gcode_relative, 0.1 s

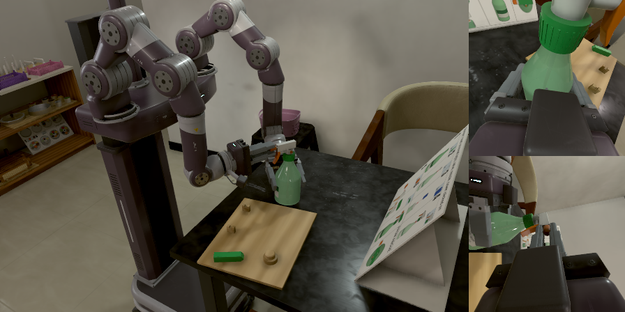R 421 27 951, 54 84 2, 0 -2 100, 14. L 458 68 816, 62 -70 -36, -73 -68 5, 81. Base. Camera 909 -806 1488, -52 70 -49, 83 55 -10

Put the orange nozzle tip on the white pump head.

T1 G91 G1 X-2.2 Y-2.3 Z0.5 A0.0 B0.0 C0.0 S0.0
T2 G91 G1 X0.0 Y0.0 Z0.0 A0.0 B0.0 C0.0 S71.2
